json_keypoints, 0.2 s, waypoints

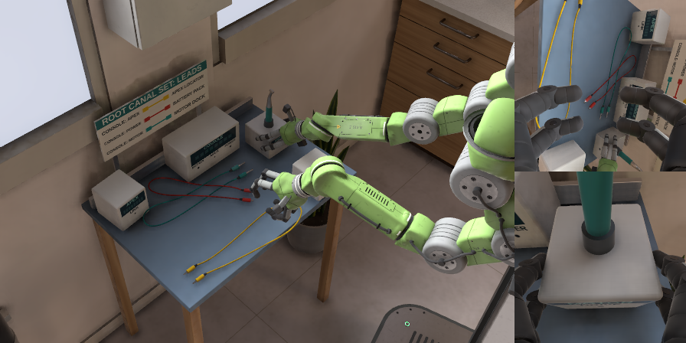R 747 -203 64, 74 -22 -64, -29 -96 0, 108, tips 18 -62 147, 18 61 147, -18 61 147, -18 -62 147. L 566 192 233, 68 -2 -74, 73 -6 68, 35, tips 18 26 131, 18 -26 131, -18 -25 131, -18 26 131. Base. Camera 64 1108 1445, 34 -60 -73, -87 -50 0
{"right": {"points": [659.2, -176.7, 140.6, 765.8, -141.6, 63.9, 729.2, -264.0, 63.5], "thumb": [18.1, -62.4, 147.3], "index": [18.4, 61.2, 146.9], "middle": [-18.4, 61.4, 146.8], "ring": [-18.4, -61.9, 146.7]}, "left": {"points": [485.2, 194.3, 321.4, 586.6, 190.7, 251.6, 546.0, 194.2, 214.3], "thumb": [18.3, 25.8, 130.8], "index": [18.4, -25.5, 130.7], "middle": [-18.4, -25.5, 130.7], "ring": [-18.4, 25.7, 130.5]}, "base": [0.0, 0.0, 0.000]}

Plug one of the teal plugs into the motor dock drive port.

{"right": {"points": [660.1, -177.0, 146.8, 766.9, -141.4, 69.9, 729.5, -265.5, 69.6], "thumb": [18.1, -63.1, 147.4], "index": [18.4, 62.1, 147.4], "middle": [-18.4, 62.3, 147.3], "ring": [-18.4, -63.8, 147.2]}, "left": {"points": [490.1, 199.8, 289.8, 581.8, 197.7, 207.5, 536.4, 201.4, 175.6], "thumb": [18.3, 26.6, 130.6], "index": [18.4, -25.8, 130.8], "middle": [-18.4, -25.7, 130.8], "ring": [-18.4, 25.6, 130.5]}, "base": [0.1, -0.1, 0.000]}
